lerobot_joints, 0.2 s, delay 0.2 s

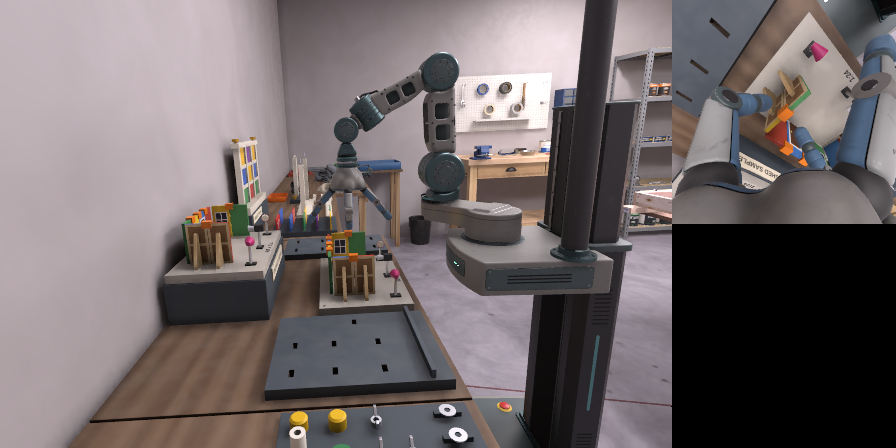R joints 48 -50 -5 131 -1 54 -89, 440 -109 133, 1 1 -100, -4 100 1, 49, tips 0 -34 157, 117 0 144, 0 34 157, -114 0 146. Torso joints 577. Base. Camera 421 988 402, 5 -97 -24, -100 -4 -5
{"j1.pos": 47.9, "j2.pos": -49.8, "j3.pos": -4.9, "j4.pos": 130.5, "j5.pos": -1.4, "j6.pos": 54.0, "j7.pos": -89.0, "grip.pos": 31, "thumb_x.pos": 0.0, "thumb_y.pos": -34.0, "thumb_z.pos": 156.8, "index_x.pos": 117.1, "index_y.pos": 0.0, "index_z.pos": 144.0, "middle_x.pos": 0.0, "middle_y.pos": 34.4, "middle_z.pos": 157.3, "ring_x.pos": -113.9, "ring_y.pos": 0.0, "ring_z.pos": 146.1, "t1.pos": 576.5, "forward.pos": 0.0, "left.pos": 0.0, "turn_left.pos": 0.0}

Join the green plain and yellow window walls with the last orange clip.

{"j1.pos": 54.6, "j2.pos": -45.6, "j3.pos": -10.6, "j4.pos": 127.1, "j5.pos": -0.3, "j6.pos": 63.1, "j7.pos": -89.9, "grip.pos": 31, "thumb_x.pos": 0.0, "thumb_y.pos": -34.1, "thumb_z.pos": 156.9, "index_x.pos": 123.2, "index_y.pos": 0.0, "index_z.pos": 139.0, "middle_x.pos": 0.0, "middle_y.pos": 34.6, "middle_z.pos": 157.5, "ring_x.pos": -123.9, "ring_y.pos": 0.0, "ring_z.pos": 138.7, "t1.pos": 576.5, "forward.pos": 0.0, "left.pos": 0.0, "turn_left.pos": 0.0}
